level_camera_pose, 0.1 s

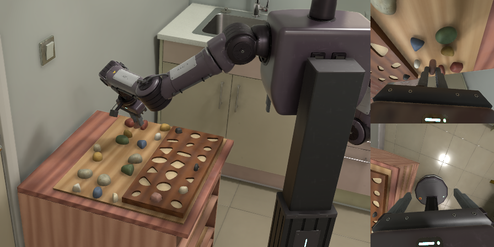R 429 932 1731, 0 100 0, 100 0 10, 110. L -130 1025 1742, 27 91 33, -77 0 64, 17. Base. Camera 1915, 3 51 86, 100 -5 0
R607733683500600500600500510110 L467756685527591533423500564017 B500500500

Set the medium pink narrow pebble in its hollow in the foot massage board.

L480756682535590524444500583011
